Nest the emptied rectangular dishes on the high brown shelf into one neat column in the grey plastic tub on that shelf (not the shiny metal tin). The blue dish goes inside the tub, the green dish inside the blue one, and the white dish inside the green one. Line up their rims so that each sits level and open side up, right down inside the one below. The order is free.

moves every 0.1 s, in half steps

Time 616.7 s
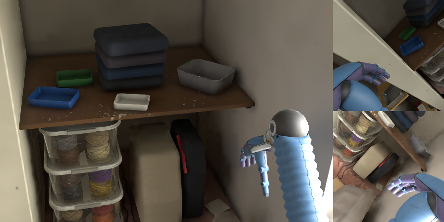C528 R566679494500600500476500597116t515473639i523611642m506611642r489611637e577703379 L381613505500600500524500403116t515527639i523389642m506389642r490388637e291617426

R497496497 L497498497
R485494505t500503501i500496500m500496500r500496500
R467492516502500501500t500506502i500493500m500493500r500493500
R443492532503502503500t500509502i500490500m500490500r500490500
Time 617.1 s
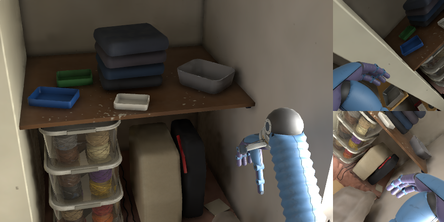C528 R562678496499600501477499597113t515477640i523605642m506606642r489606637e577702380 L382613505500600500524500403116t515527639i523389642m506389642r490388637e291617426

R422490546503504505500t500510501i500490500m500489500r500490500
R406486556505504507500t500509503i500489500m500489500r500489500
R398486562506502505500t500509501i500489500m500489500r500489500
R394486564506502505500t500511501i500489500m500490500r500489500
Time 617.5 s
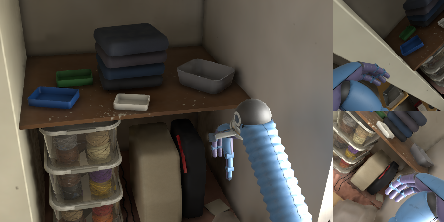C528 R543676509496600504479496598086t515490643i523591642m506591642r490592637e578698390 L381613505500600500524500403116t515527639i523389642m506389642r490388637e291617426

R394486564506504508500t500512500i500490500m500489500r500489500e503474561
R392486562506504508500t500505499i500490500m500489500r500489500e498468560
R393486561506502508500t500504500i500489500m500489500r500489500e496466563
R393486561508502507500t500504498i500489500m500489500r500490500e491462562
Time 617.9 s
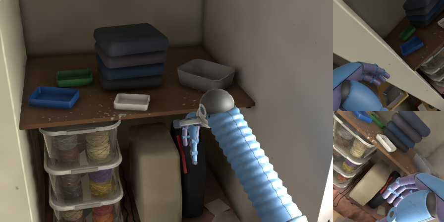C528 R520674522491599507481492598066t515496643i523577642m506578642r490578637e578690403 L381613505500600500524500403116t515527639i523389642m506389642r490388637e291617426

R394486564508504507500t500507499i500489500m500489500r500490500e487452558
R392486562508504507500t500506501i500489500m500489500r500489500e479442551
R393484561506504508500t500507501i500495500m500495500r500495500e472434547
R393486561508504509500t500509501i500496500m500496500r500495500e465430543
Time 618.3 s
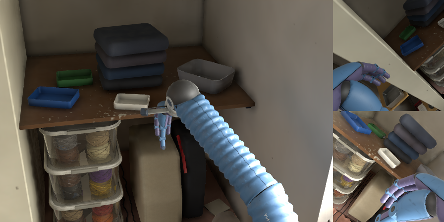C528 R498672536488599511485487598046t515505644i523566642m506566642r490567637e572676414 L381613505500600500524500403116t515527639i523389642m506389642r490388637e291617426

R393484561509504508500t500511501i500498500r500498500
R393484561508502507500t500511501
R395484562508502507500t500504500i500496499m500498499
R394486564509504508500t500514501i499491497m500495498
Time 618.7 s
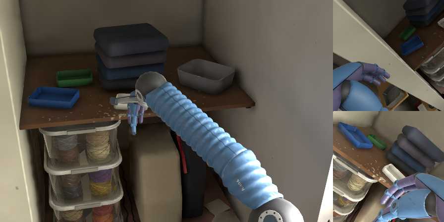C528 R476670550484598515487483598033t515515645i523563642m506564642r490565637e561658424 L381613505500600500524500403116t515527639i523389642m506389642r490388637e291617426

R394486564509504508500t500501500i500501500m501500500
R393484561509504508500t500503500i500501500m500500501e428424549
R393484561508504507500t500496499i501506502m500503501e422426549
R393484561508504507500i500502501e435450568
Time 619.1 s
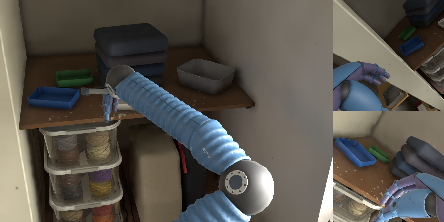C528 R454668564480596520491478597030t515519645i523563642m506564642r490565637e546641434 L381613505500600500524500403116t515527639i523389642m506389642r490388637e291617426

R394486564508504507500e449478591
R395484565509502508500e462502607
R395486565508502507500e461508612
R395486562508504507500e452506607
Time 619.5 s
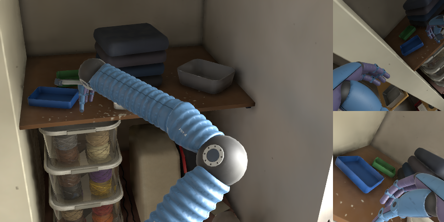C528 R432666578477594524494474596031t515518644i523564642m506565642r490565637e535639455 L382613505500600500524500403116t515527639i523389642m506389642r490388637e292617426

R393484561508504507500e443504602
R396484555508504507500e447514603
R404486552508502507500e451522598
R421488542507502504500e457520579
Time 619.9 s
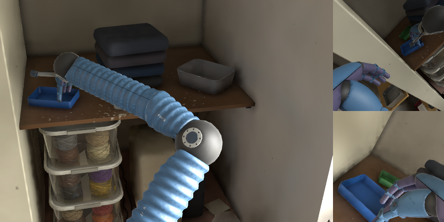C528 R411663590474592529497469595031t515518644i523564642m506565642r490565637e524640475 L381613505500600500524500403116t515527639i523389642m506389642r490388637e291617426

R443492532506502502500e467520562
R466492518e480516541
R488494505503500503500
R495494496
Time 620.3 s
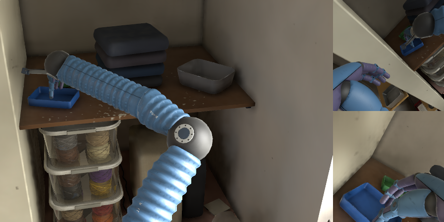C528 R405663594473591531498467595031t515518644i523564642m506565642r490565637e519643483 L382613505500600500524500403116t515527639i523389642m506389642r490388637e292617426

hold
hold
hold
hold
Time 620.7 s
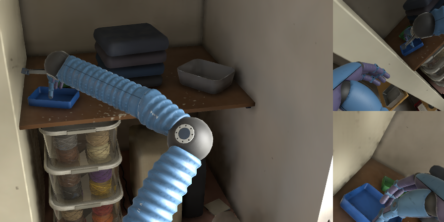C528 R405662594473591531498467594031t515518644i523564642m506565642r490565637e519643483 L381613505500600500524500403116t515527639i523389642m506389642r490388637e292617426

R497496497
R497494495
R498494493
hold
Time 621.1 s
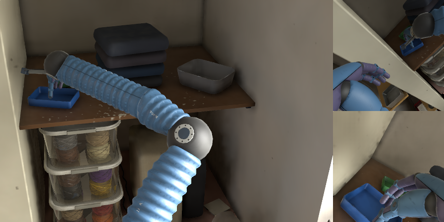C528 R405662594473591531498467594031t515518644i523564642m506565642r490565637e519643483 L382613505500600500524500403116t515527639i523389642m506389642r490388637e292617426

hold
hold
R497510495t500502500i500498500m500499500r500498500
R498524493500502500500t500505500i500495500m500495500r500495500
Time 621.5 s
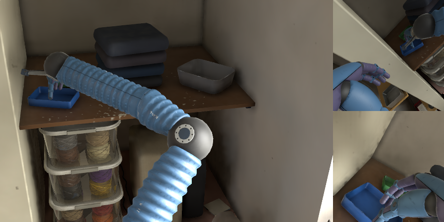C528 R405664594473591531498467594029t515519644i523563642m506564642r490564637e519643483 L381613505500600500524500403116t515527639i523389642m506389642r490388637e292617426

R501534493i500495500r500495500
R499536492t500505500i500494500m500495500r500495500
R498532493t500505500i500494500m500495500r500495500
R498524496t500505500i500494500m500495500r500495500
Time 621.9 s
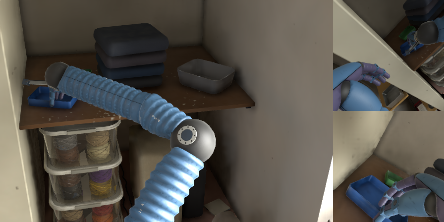C528 R405672593473591531499467594015t515526644i523555643m506557642r490557637e521644483 L382613505500600500524500403116t515527639i523389642m506389642r490388637e292617426

R497512497t500505500i500494500m500495500r500495500
Rt500504500i500494500m500495500r500495500
Rt500504499i500494499m500495500r500495500
Rt500504499i500494499m500495500r500495500
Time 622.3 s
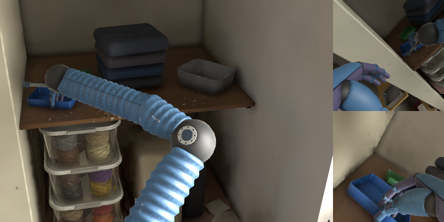C528 R405673593473591531499467594005t515530644i523549643m506551642r490551638e521645483 L381613505500600500524500403116t515527639i523389642m506389642r490388637e292617426

Rt500499500i500499500m500495500r500495500
Rm500495500r500496500
Rt500509500i499496498m500499499r500498499
Rt501520498i498491496m500499498r500498499
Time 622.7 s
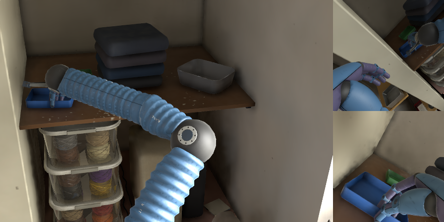C528 R405673593473591531499467594001t515531644i523548642m506547642r490547637e521645483 L382613505500600500524500403116t515527639i523389642m506389642r490388637e292617426

R498496496t502526497i497489495m500497497r500498499
R498496496i497488494
Ri497487494m499494497r500497498
hold
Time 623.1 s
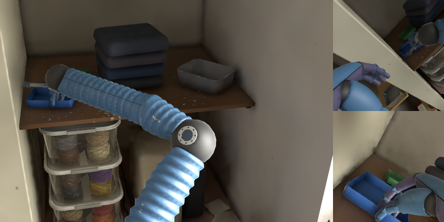C528 R405673593473591531499467595000t515533644i523548642m506548641r489547637e521645483 L381613505500600500524500403116t515527639i523389642m506389642r490388637e292617426

hold
R498494496m500495498
hold
hold
R498496496
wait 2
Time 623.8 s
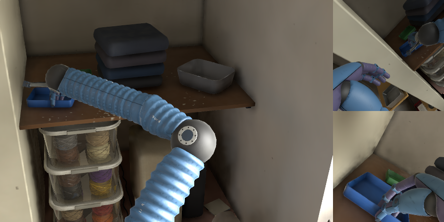C528 R405673593473591531499467595000t515533644i523548642m506547642r489547637e521645483 L381613505500600500524500403116t515527639i523389642m506389642r490388637e292617426

R505474494500502500500
R516454490500504500500
R547450480500508500500e526504480
R579462471500512500500
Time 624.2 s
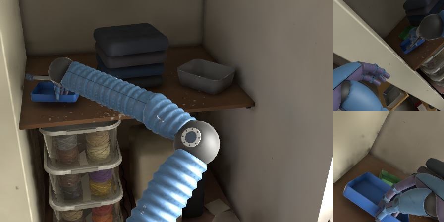C528 R412666591474591532503468595000t515533644i523548642m506547642r489547637e523644480 L381613505500600500524500403116t515527639i523389642m506389642r490388637e292617426

R604470466500514500500
R617476464501514498500i497486493r500498500
R618480463501514498500
R615482463500514500500e571544456
